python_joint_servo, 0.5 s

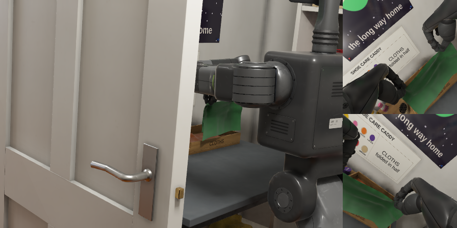R joints 43 33 -10 97 39 -71 2, 616 -295 202, 37 8 -93, 90 21 38, 0, tips 15 37 125, 24 48 125, 8 49 125, -10 43 56, -22 42 50. L joints 87 -1 -87 84 26 -85 84, 567 -122 201, 38 -1 -92, -92 2 -38, 0, tips 16 -34 123, 23 -45 124, 6 -44 123, -10 -43 56, -22 -42 51. Torso joints 300. Base. Camera -890 1153 537, 78 -59 -20, -59 -80 8
right.servo_j([0.745, 0.570, -0.173, 1.690, 0.688, -1.238, 0.037])
right.gripper.move(0.000)
right.move_thumb(0.015, 0.037, 0.125)
right.move_index(0.024, 0.048, 0.125)
right.move_middle(0.008, 0.049, 0.125)
right.move_ring(-0.010, 0.043, 0.056)
right.move_little(-0.022, 0.042, 0.050)
left.servo_j([1.519, -0.014, -1.520, 1.464, 0.447, -1.487, 1.474])
left.gripper.move(0.000)
left.move_thumb(0.016, -0.034, 0.123)
left.move_index(0.023, -0.045, 0.124)
left.move_middle(0.006, -0.044, 0.123)
left.move_ring(-0.010, -0.043, 0.056)
left.move_little(-0.022, -0.042, 0.051)
torso.move(0.300)
base.move(0.000, 0.000, 0.000)

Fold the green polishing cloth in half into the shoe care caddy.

right.servo_j([0.818, 0.528, -0.200, 1.592, 0.646, -1.201, 0.035])
right.move_thumb(0.018, 0.063, 0.114)
right.move_index(0.020, 0.038, 0.120)
right.move_middle(0.005, 0.038, 0.119)
right.move_ring(-0.011, 0.042, 0.056)
left.servo_j([1.530, -0.008, -1.504, 1.381, 0.447, -1.389, 1.406])
left.move_thumb(0.018, -0.054, 0.116)
left.move_index(0.020, -0.036, 0.120)
left.move_middle(0.005, -0.036, 0.119)
